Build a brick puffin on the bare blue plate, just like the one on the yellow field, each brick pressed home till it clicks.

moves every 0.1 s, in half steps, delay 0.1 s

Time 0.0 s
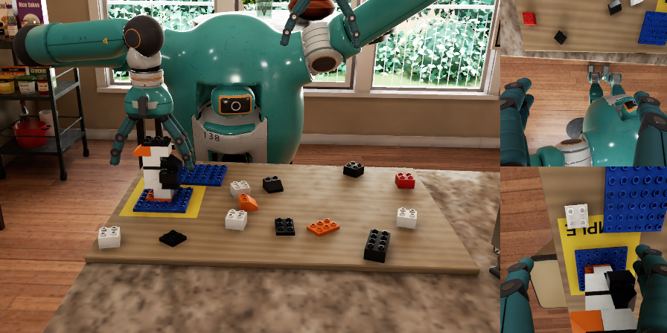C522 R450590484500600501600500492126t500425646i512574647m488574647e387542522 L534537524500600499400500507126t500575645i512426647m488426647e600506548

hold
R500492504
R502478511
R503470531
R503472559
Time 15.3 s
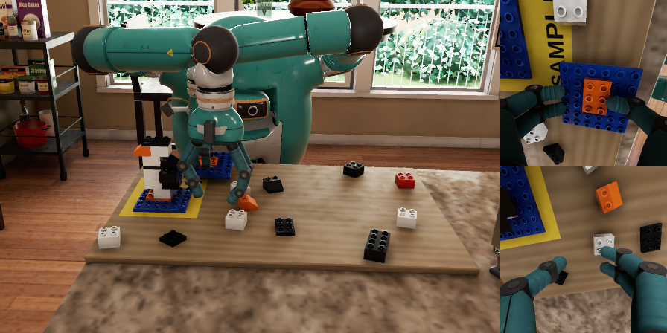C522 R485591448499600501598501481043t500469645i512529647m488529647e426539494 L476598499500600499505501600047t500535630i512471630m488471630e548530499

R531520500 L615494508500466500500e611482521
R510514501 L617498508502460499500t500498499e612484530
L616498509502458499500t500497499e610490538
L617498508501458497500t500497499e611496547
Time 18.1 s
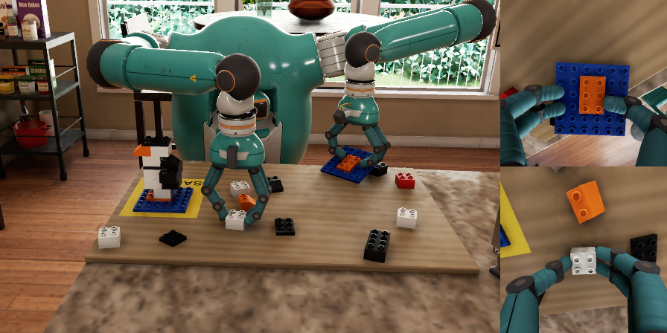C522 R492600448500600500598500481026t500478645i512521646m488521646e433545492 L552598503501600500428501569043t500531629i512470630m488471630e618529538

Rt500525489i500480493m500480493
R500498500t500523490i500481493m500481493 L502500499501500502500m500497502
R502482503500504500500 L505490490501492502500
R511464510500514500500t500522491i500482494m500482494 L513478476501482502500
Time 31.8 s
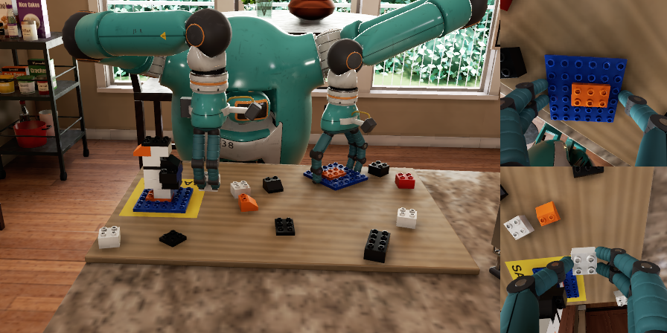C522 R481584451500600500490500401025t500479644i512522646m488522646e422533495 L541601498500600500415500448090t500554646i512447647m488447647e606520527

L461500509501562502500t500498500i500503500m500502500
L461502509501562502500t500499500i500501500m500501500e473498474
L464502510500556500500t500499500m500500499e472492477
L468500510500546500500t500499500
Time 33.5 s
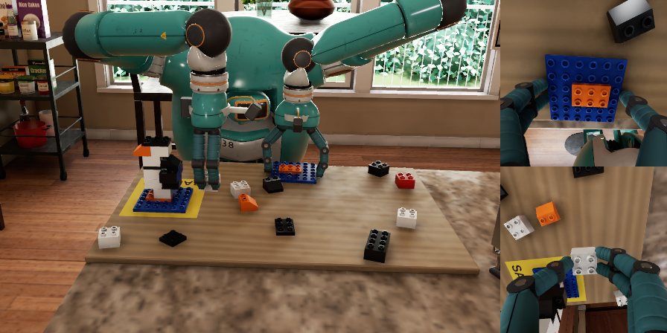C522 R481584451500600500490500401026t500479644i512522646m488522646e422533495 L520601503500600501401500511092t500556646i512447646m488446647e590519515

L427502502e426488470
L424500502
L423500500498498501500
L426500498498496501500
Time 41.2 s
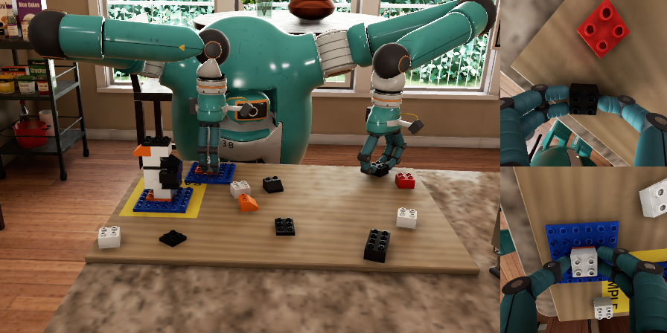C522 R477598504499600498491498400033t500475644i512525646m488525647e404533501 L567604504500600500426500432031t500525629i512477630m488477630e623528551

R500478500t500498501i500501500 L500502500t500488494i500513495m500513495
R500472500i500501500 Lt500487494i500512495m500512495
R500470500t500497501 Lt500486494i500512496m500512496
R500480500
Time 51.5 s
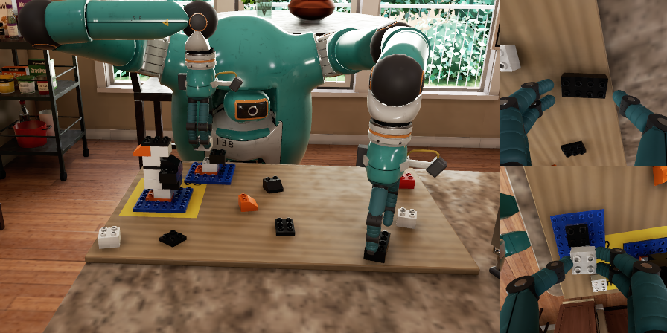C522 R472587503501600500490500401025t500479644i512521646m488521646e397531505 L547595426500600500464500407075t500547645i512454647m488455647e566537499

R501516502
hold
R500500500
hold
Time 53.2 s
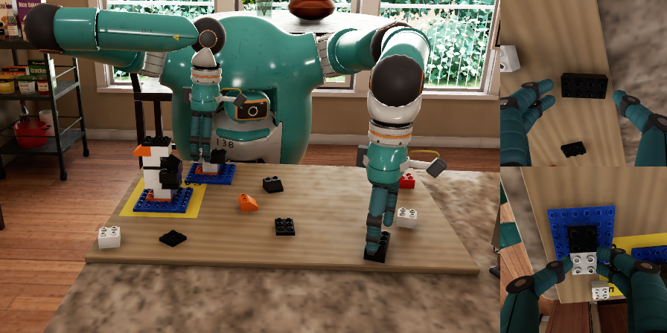C522 R473593503494600500490499400025t500479644i512521646m488521646e402531502 L547595426500600500464500407075t500547645i512454647m488455647e566537499

R502512499501500502500
hold
hold
R500508500501498497500t500512496i500490498m500489497
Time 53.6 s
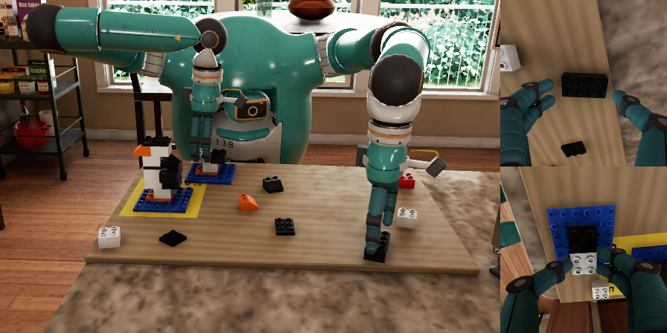C522 R473593503493600500490500400025t500479644i512521645m488521646e403531502 L547595426500600500464500407075t500547645i512454647m488455647e566537499

R498504501500498496500t500500501i500499500m500499500
R497504499500500496500t500499500i500501500m500501500
R497502499500500496500t500498500i500502500m500503500
R498500501t500498499i500502500m500503500
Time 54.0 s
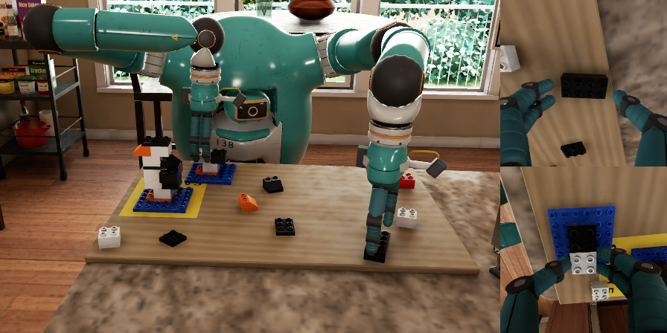C522 R473593503496600500491499400029t500477645i512523646m488523646e401531503 L547596426500600500464500407075t500547645i512454647m488455647e566537499

R498494501501500497500t500501500i500499500m500500499
R497478499t500496500i500504500m500504500
R489466497t500495500i500505500m500505500
R451478488500498500500t500495501
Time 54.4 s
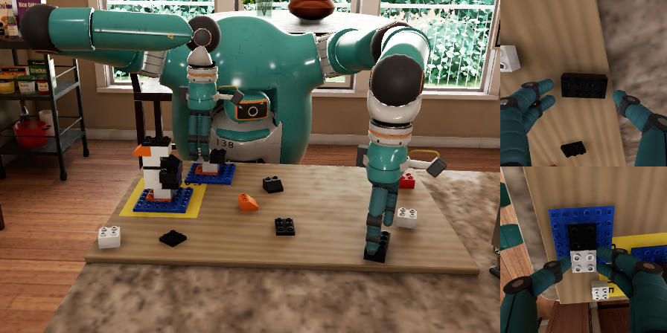C522 R472590503498600500491500400034t500474645i512525646m488526646e399530504 L547595426500600500464500407075t500547645i512454647m488455647e566537499

R410502480501496497500t500499501i500500501m500500501
R399518477501494497500m500499500
R415524479501496497500t500499500i500501500m500501500
R448526487t500498500
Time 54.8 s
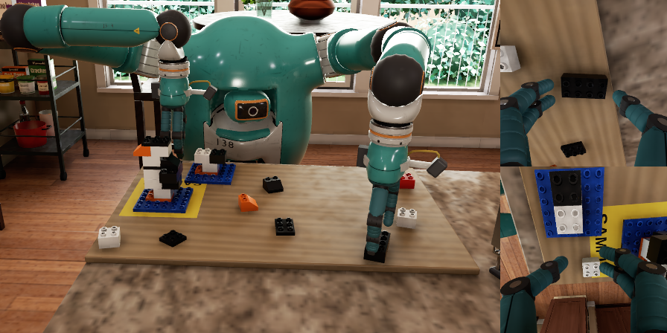C522 R457590500500600500493500400039t500471646i512527647m488528647e385532513 L547595426500600500464500407075t500547645i512454647m488455647e566537499

R475524494500498500500
R491516496
Ri500501500
hold
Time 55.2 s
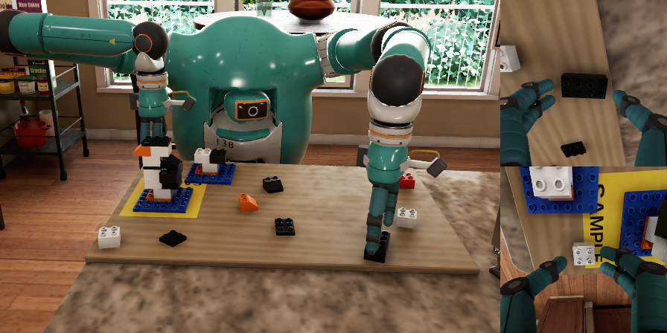C522 R450595498500600500495500400042t500470645i512529646m488529646e378535518 L547595426500600500464500407075t500547645i512454647m488455647e566537499

hold
R501514502
R503528501t500504500i500496500m500496500
R500528500t500511500i500489500m500489500
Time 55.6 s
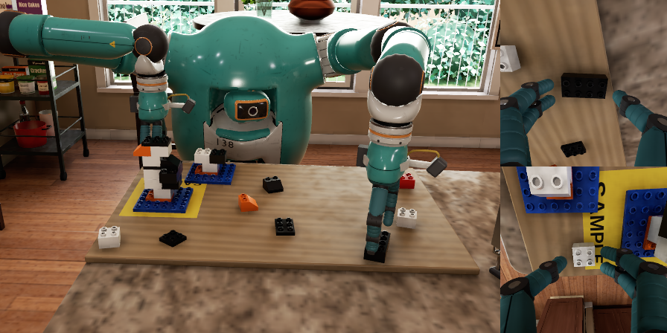C522 R450597498500600500495500400042t500470645i512529646m488529647e378535518 L547595426500600500464500407075t500547645i512454647m488455647e566537499

R500520500t500507498i500495499m500495499
R500512500t500502500i500498500m500498500
R500508500t500505499i500497499m500496499
Rt500515496i500488497m500488497
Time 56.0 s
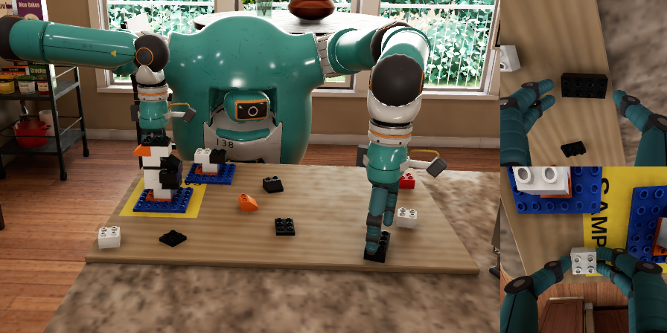C522 R450600498500600500495500400030t500476645i512524646m488524646e378538517 L547595426500600500464500407075t500547645i512454647m488455647e566537499

R500502500500498500500t500524490i500481494m500481494
Rt500525489i500480493m500480493
Rm500480493
R500498500e503492501
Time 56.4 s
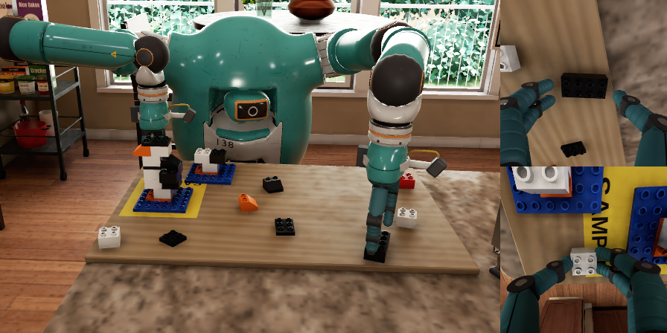C522 R450601498500600500496500400026t500479645i512522646m488522646e378538517 L547595426500600500464500407075t500547645i512454647m488455647e566537499

R503482501
R508462502500502500500t500523490
R526442505
R549432512500504500500
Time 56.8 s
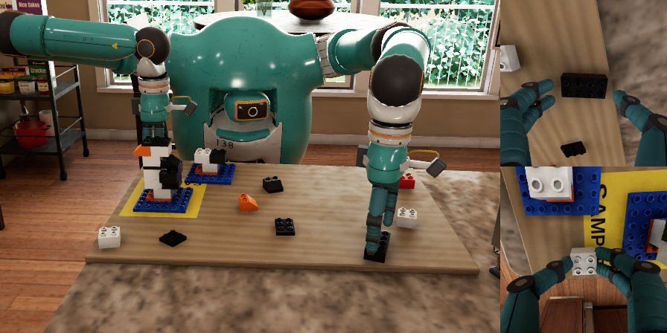C522 R451595499500600500495500400026t500479645i512522646m488522646e379535517 L547595426500600500464500407075t500547645i512454647m488455647e567537499

R573436516500504500500
R585448521502506499500i500482494m500481494
R580470519e571472464
R562492514500502500500
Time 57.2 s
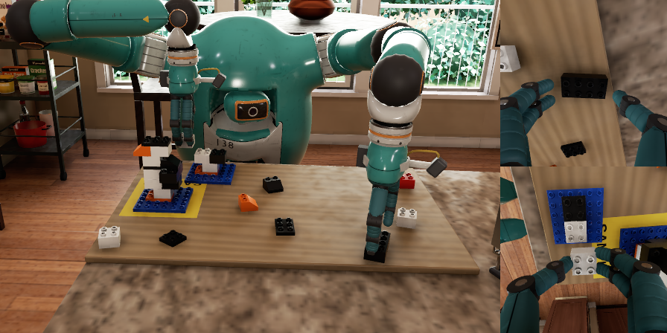C522 R469582502500600500492500400026t500479645i512522646m488522646e395527508 L547595426500600500464500407075t500547645i512454647m488455647e566537499

R535512507
R511522503
R498518501t500522490m500482493
R498508501t500522491
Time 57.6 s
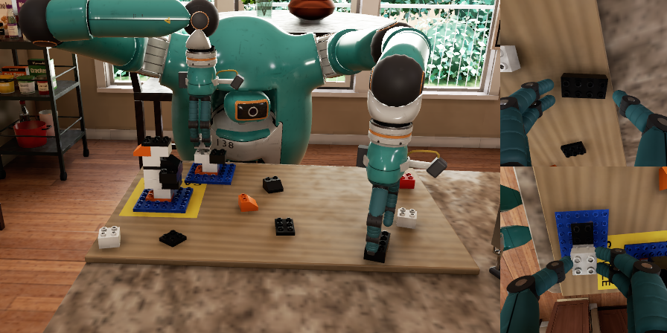C522 R473585503500600500491500400026t500479645i512522646m488522646e399528505 L547596426500600500464500407075t500547645i512454647m488455647e566537499

hold
hold
R500504500498500501500
R500508500
R500508500499500503500
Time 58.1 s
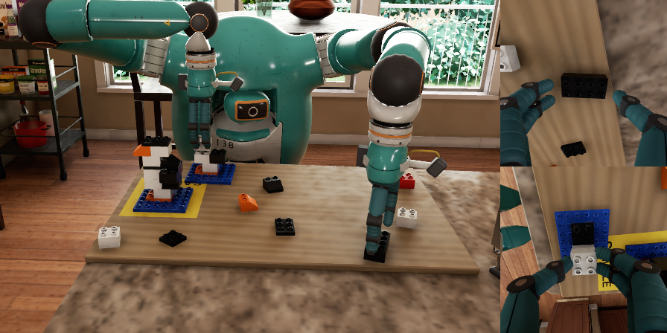C522 R473586503500600499491499400026t500479645i512522646m488521646e399528505 L547595426500600500464500407075t500547645i512454647m488455647e566537499

hold
R502504499
R500506500
R500510500
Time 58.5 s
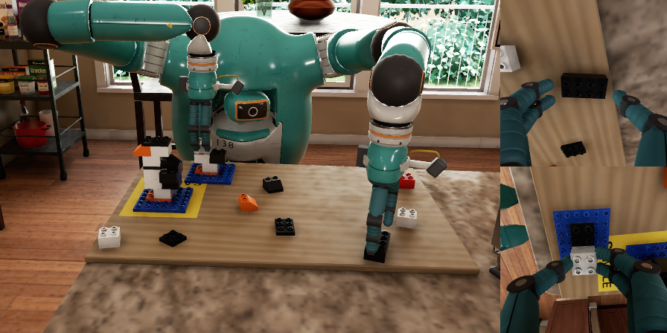C522 R473587503499600499491499400026t500479645i512522646m488521646e400529504 L547595426500600500464500407075t500547645i512454647m488455647e566537499

R502516499499500503500
R502520499
R500520500
hold
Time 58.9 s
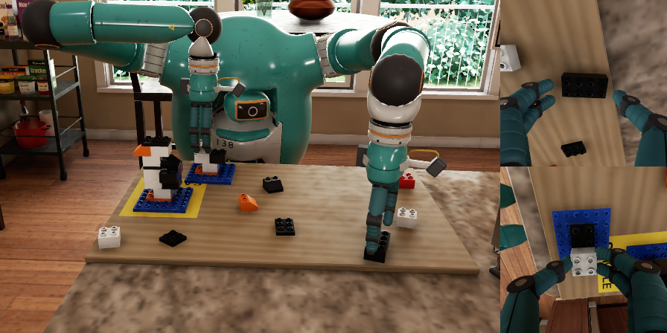C522 R473588503498600499491499400025t500479645i512522646m488521646e400529504 L547595426500600500464500407075t500547645i512454647m488455647e566537499

R502518499501500502500t500523490m500481494
hold
L501500497
Rt500524490i500481494
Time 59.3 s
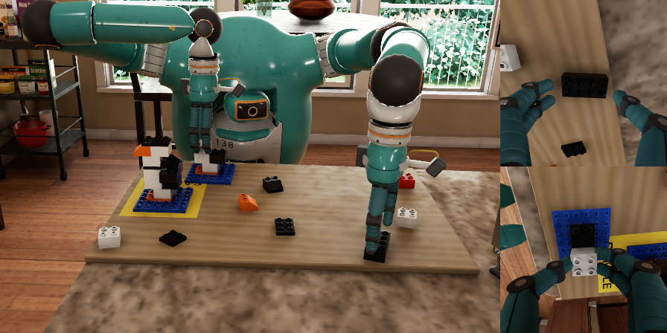C522 R473588503498600499491498400025t500479644i512522646m488522646e401529504 L547595426500600500464500407075t500547645i512454647m488455647e566538499

R502516499t500519493i500485496m500485496
R502512499t500506498i500495499m500495499 L504502495
R500508500502500499500t500499500i500501500m500501500 L508506493500498500500
R500504500t500498500i500502500m500502500 L506516494
R500500500t500497500i500503500m500503500 L502522499
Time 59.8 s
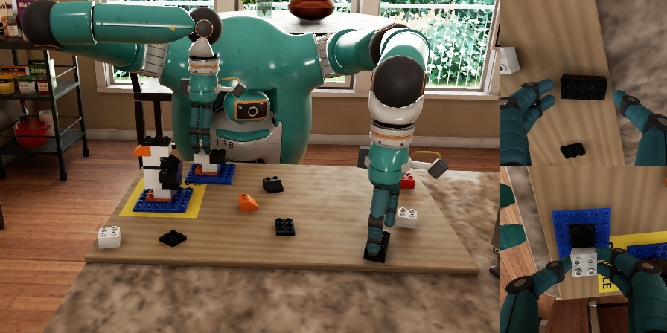C522 R473589503498600499491499400028t500478644i512523646m488523646e400529504 L548596426500600500464500407075t500547645i512454647m488455647e566538498

R500498500 L500522500
R500494500i500501500m500501500 L500516500t500496497i500504497m500504497
R500486500t500498500i500501500m500501500 L500512500t500491492i500512487m500511487
R500478500 Lt500491491i500506493m500507491
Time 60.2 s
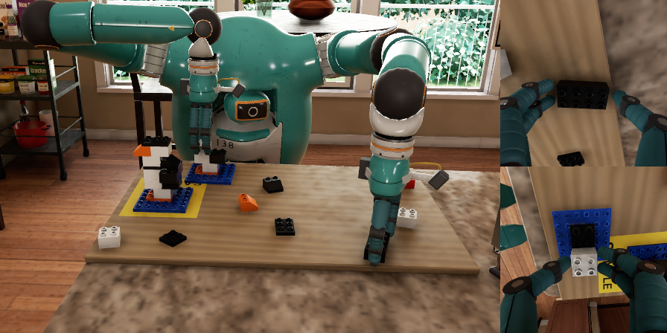C522 R473588503498600499491499400033t500475644i512525646m488525646e400529504 L548600425500600500465500406073t500546645i512456646m488456646e566540498

R500472500t500498501i500501500m500501500 L500504500t500495493i500504493m500503493
R500470500t500498501 L500504500t500495501i500501502m500501503
R500482500 Lt500488502i500510501m500509502
R500494500m500501500 Lt500479499i500516500m500516500
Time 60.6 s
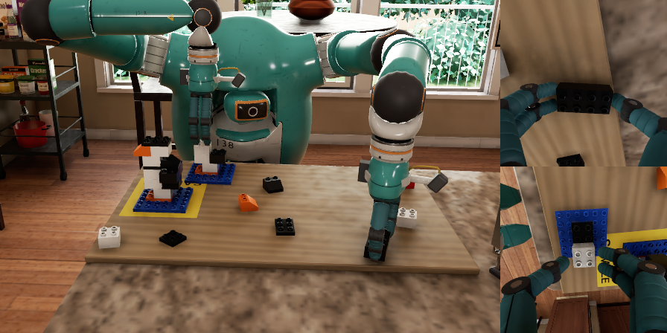C522 R473583503498600499491499400036t500473645i512526646m488526646e400526505 L548601425500600500465500406061t500540637i512462638m488462638e567541498

Lt500477495i500519497m500519497
Lt500476491i500518494m500518494
R499500498
R501490490500494500500 Lm500517495
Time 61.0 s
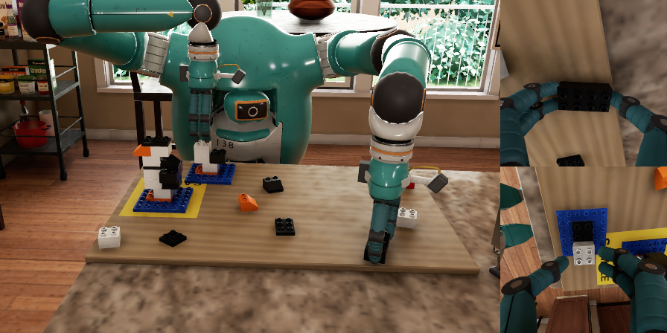C522 R473582503498600499491499400037t500472645i512526646m488527646e400526505 L548601425500600500465500406058t500538641i512464640m488464640e567541498

R505480478500484500500 Li500517495
R514484454500462500500
R518494430500440500500
R520502422500428500500e526520482
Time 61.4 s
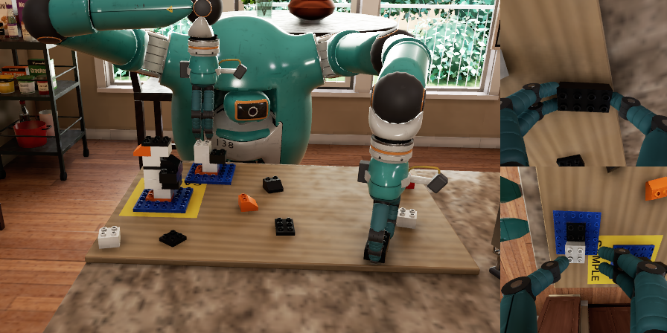C522 R474579498498600499505499400037t500472645i512526646m488527646e402527504 L548601425500600500465500406057t500538640i512464639m488464639e567541498

R519502428500426500500 L498498501
R513502433500424500500 L492488510
R508504436500424500500 L482478520500498500500
R505502439500424500500 L462472542500496500500
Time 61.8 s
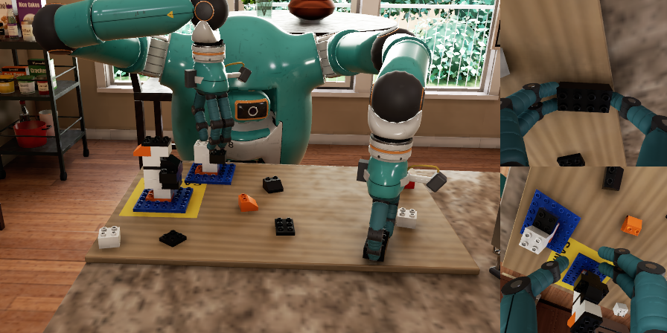C522 R478579482499600499556500417037t500472645i512526646m488527646e407531500 L547601426500600500465500406058t500538640i512464639m488464639e567540498

R499502440500424500500 L440474567500494500500
R494502440500424500500 L427478584502492499500
R489502443500424500500e513506494 L420480588503492501500t500478493i500517496e521450523
R485504444498424501500 L419480589503490501500e508454521
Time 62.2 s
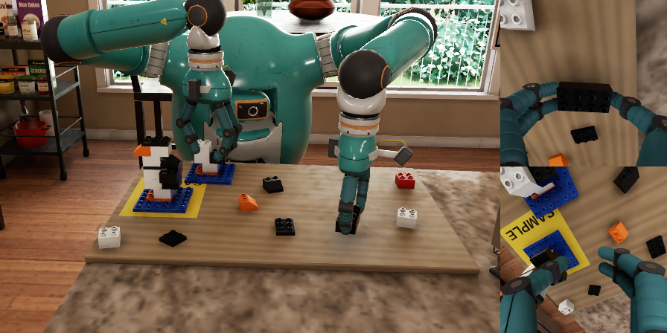C522 R478579469501600500591499459037t500472645i512526646m488527646e411536497 L536595439500600499469499405057t500538640i512464639m488464639e575530503

R481502441498424501500 L420480591503488501500e500456519
R476502442501424502500 L417480590501488502500
R472506442501424502500 L419482589501488502500
R468508440498424501500 L419480589503490501500
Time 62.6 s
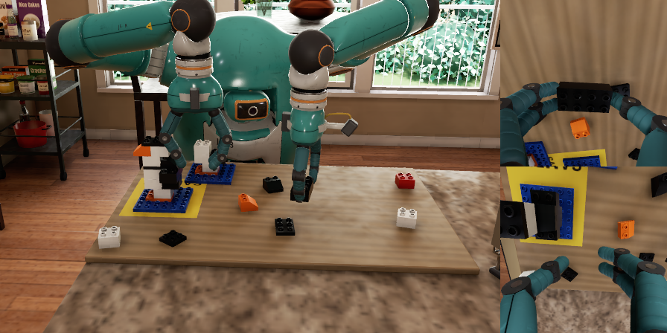C522 R474580456500600501599500514037t500472645i512526646m488527646e414537496 L518591459500600500477500403058t500538640i512464639m488464639e575520507

R468516440498424501500 L419482589503490501500
R472530447500430500500 L419482589501488502500
R476542456500442500500 L420482588500488500500
R486540473498460501500 L422482587502490499500
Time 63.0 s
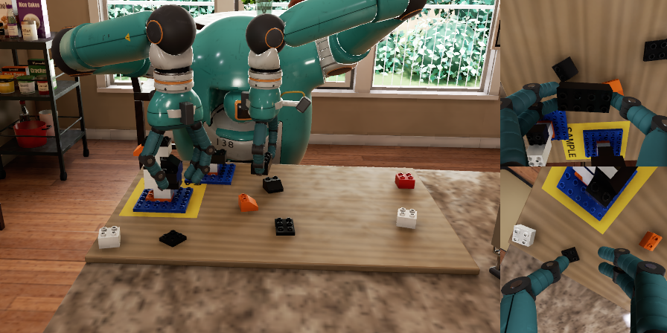C522 R467584444500600501577499563037t500472645i512526646m488527646e416541495 L501587478499600500485500401058t500538640i512464639m488464639e569513509

R494532490498478501500 L424484583503492501500e443466511
R499516498498490501500 L436490572501494502500
L448496557500496500500
R500502500 L470510532
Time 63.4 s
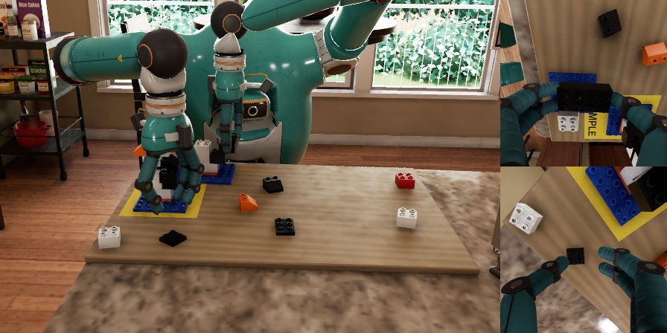C522 R465590440500600500563500578037t500472645i512526646m488527646e417544494 L484584498499600500491500400058t500538640i512464639m488464639e555505511

L488522512
hold
L502506499501500502500
hold
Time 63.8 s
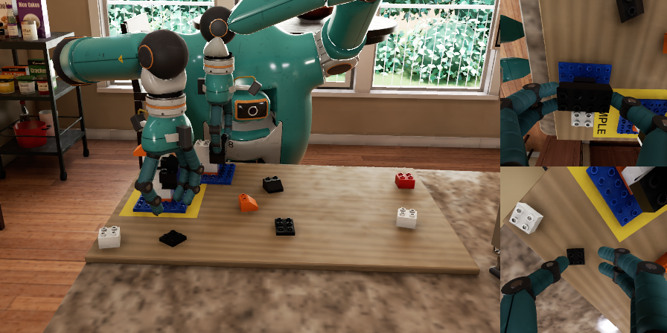C522 R465591440499600500563500578037t500472645i512526646m488527646e417544494 L481587501499600500492500400058t500538640i512464639m488464639e553506511

L500500500
hold
L498504501
L498506501498500501500
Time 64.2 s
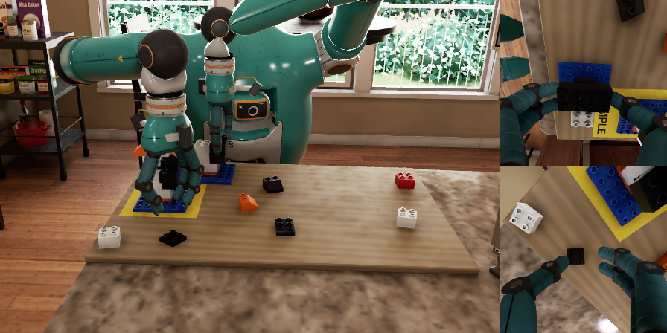C522 R465590440499600500563500578037t500472645i512526646m488527646e417544494 L481587501499600501492500400058t500538640i512464639m488464639e554506511

L498506501
L497504499
L497506499
L500506500
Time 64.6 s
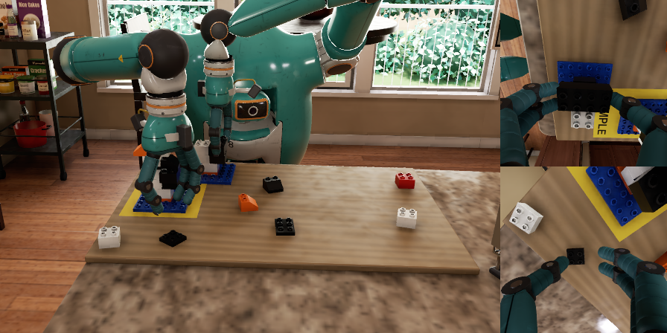C522 R465590440499600500563500578037t500472645i512526646m488527646e417544494 L481589501498600500492500400058t500538640i512464639m488464639e553507510

L500510500
L500516500501500497500
L500518500
L500520500
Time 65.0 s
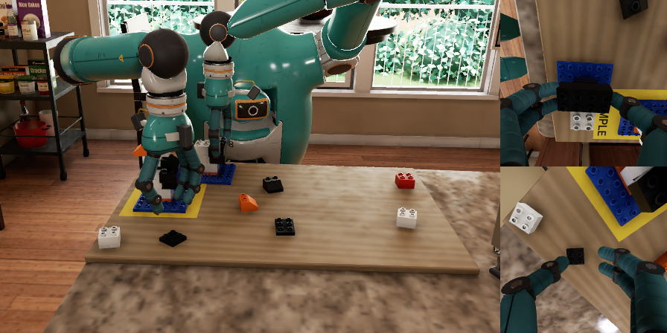C522 R465590440499600500563500578037t500472645i512526646m488527646e417544494 L481590501499600500492499400058t500538639i512464639m488464639e552507510

L500518500
Li500516497m500516497
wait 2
R501490495t500498500i500502500m500502500 L500512500t500489498i500508499m500508499
R501484490 L500508500t500501500i500501500m500501500
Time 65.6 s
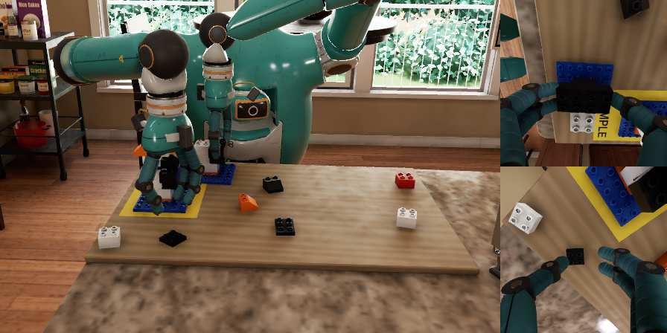C522 R465590440499600500563500578037t500472645i512526646m488527646e417544494 L481590501499600500492500400058t500538639i512464638m488464638e552507510

R501500478m500501500 L500504500500500500500t500501502i500499503m500499503
R501522471 L500502500t500502505i500498505m500498505
R504528479 L502500499t500502506i500497506m500497506
R502522492 Lt500507505i500494505m500494505
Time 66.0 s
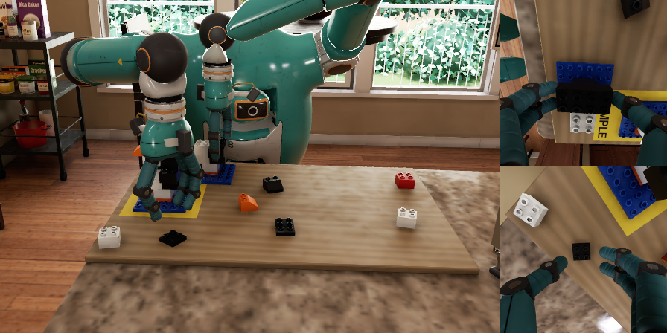C522 R465592436500600500563500578041t500470645i512528646m488528646e420545494 L481590501499600500492500400064t500541643i512461642m488461642e552507510

R502512499 L501498502i500493504m500493504
R500506500 L498494501t500505501
L500478500t500502500i500497501m500497501
L507464496500502500500t500501499
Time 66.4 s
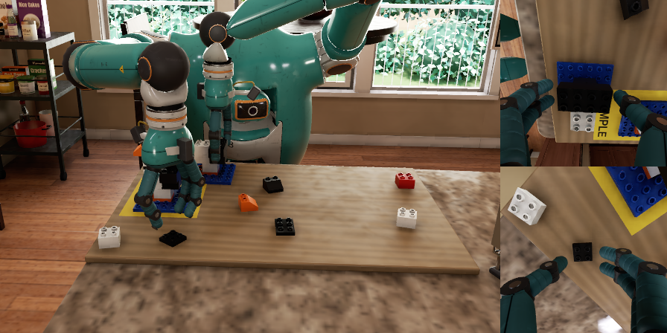C522 R466594435500600500563500578041t500470645i512528646m488528646e421546493 L481589501499600500492500400078t500548646i512453647m488453647e552507510

L534466479500512500500
L567480459501526502500t500496499i500504499m500503499
L592498444501542502500t500490492i500511489m500511489
L603510438500554500500t500488489i500512488m500512488e587532501
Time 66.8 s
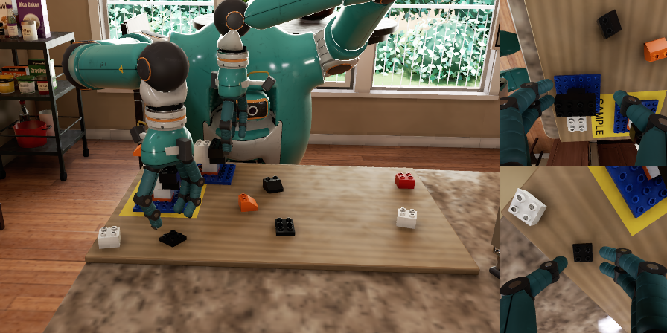C522 R466594435500600500563500578041t500470645i512528646m488528646e421546493 L491583495498600500478500402074t500546645i512455646m488455646e561507511

L605518438500564500500t500489487i500512487m500512487e585536505
L604518439498572501500t500491494i500500501m500500501e581542507
Re498492501 L604518437497576499500t500493500i500503502m500503502e573540509
L604518437497578499500t500503502i500503496m500503496e564538513
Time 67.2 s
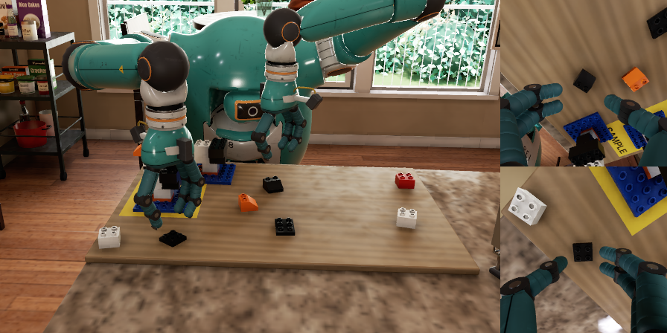C522 R466594435500600500563500578041t500470645i512528646m488528646e421546493 L513586481498600501435499424049t500532633i512466636m488466636e580515511

L604518437498578501500t500504498i500502493m500502493
L604518437500578500500t500501495i500500495m500501495
L603516438497578499500t500497496i500497500m500497500
L603518438497574499500t500493496i500505498m500505498
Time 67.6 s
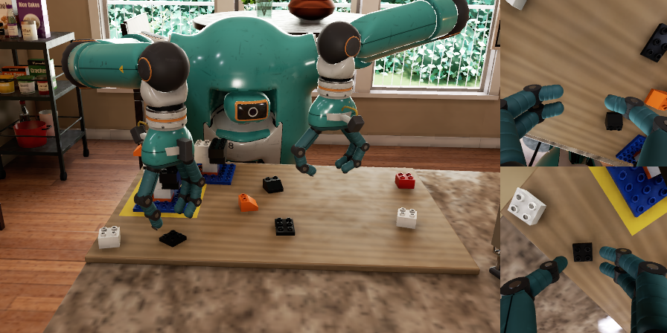C522 R466594435500600500563500578041t500470645i512528646m488528646e421546493 L536590467499600501404499471047t500533630i512469631m488469631e593524514

L603518438497568499500t500499500i500502500m500502500e527524509
L597520441498560501500
L582520450498548501500t500502501
L568522461499534498500
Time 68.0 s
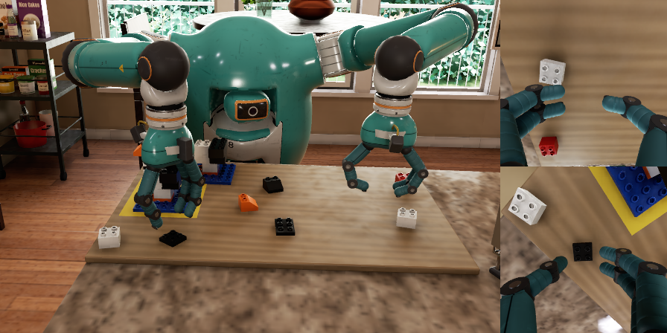C522 R466594435500600500563500578041t500470645i512528646m488528646e421545493 L557594453499600500402499518043t500530630i512471631m488471631e599530516

L543520474499522498500
L522520486499512498500
L509514495
hold
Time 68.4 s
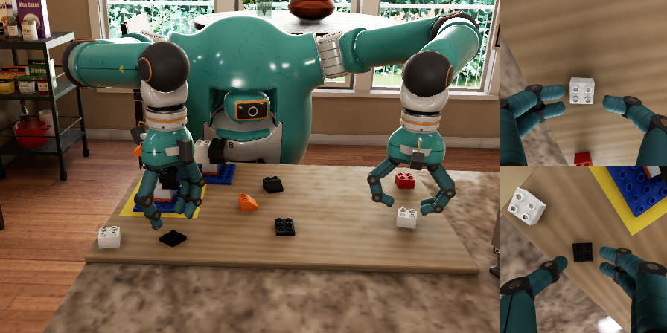C522 R466594435500600500563500578041t500470645i512528646m488528646e421545493 L565598448500600500405500532043t500531630i512471631m488471631e600534515

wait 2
Rt500498501i500503501m500502501
Rt500487504i500514504m500513504
Rt500471504i500527504m500527504
Rt500465501i500538500m500538500
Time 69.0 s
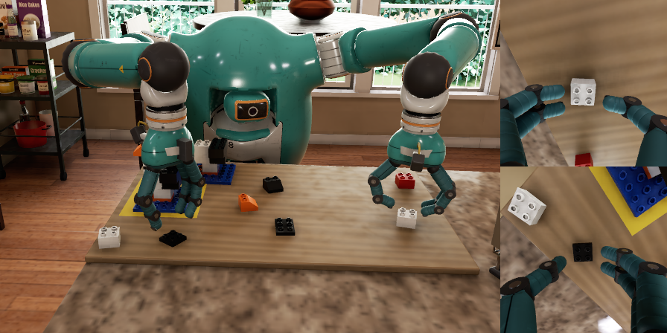C522 R466594435500600500563500578049t500466647i512533648m488532648e421545493 L565599448500600500405500532043t500531630i512471631m488471631e600534515

Rt500471497i500528497m500528497
Rt500483496i500519496m500519496
Rt500489496
hold
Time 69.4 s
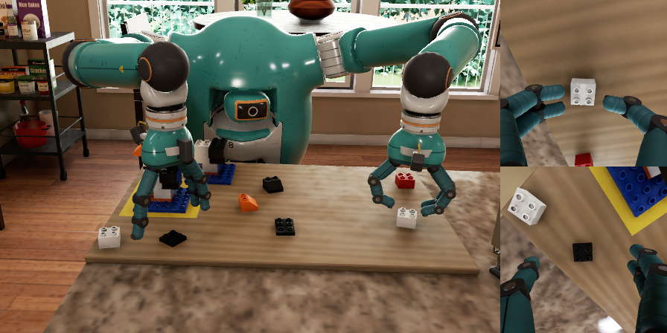C522 R466594435500600500563500578122t500430647i512569648m488569648e421545493 L565599448500600500405500532043t500531630i512471631m488471631e600534515

Rt500497499m500502499
Rt500512500i500492499m500493499
R500498500i500489500m500489500
R500496500t500512500i500489500m500489500
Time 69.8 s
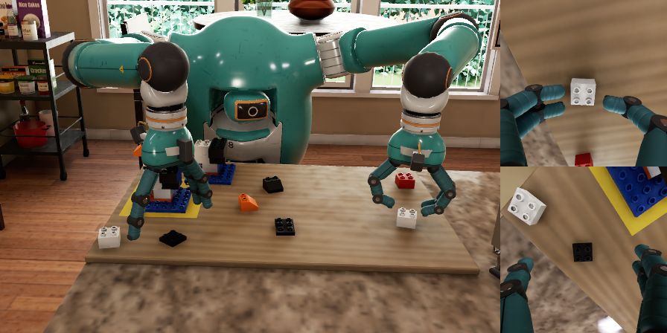C522 R466594435500600500563500578119t500432646i512568647m488568647e421545493 L565599448500600500405500532043t500531630i512471631m488471631e600534515

R500494500t500508500i500489500m500489500
R500494500t500506500i500489500m500489500
R500494500t500505500i500489500m500489500
R500494500t500505500i500489500m500489500
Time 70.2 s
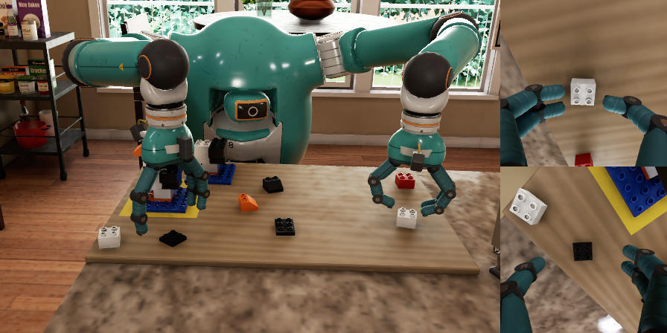C522 R466593435500600500563500578097t500442646i512556647m488556647e421545493 L565599448500600500405500532043t500531630i512471631m488471631e600534515

Rt500506499i500489496m500489496
R500502500t500508499i500489491m500489492
R500508500t500508499i500487484m500487485
R500510500t500509496i500488487m500488487
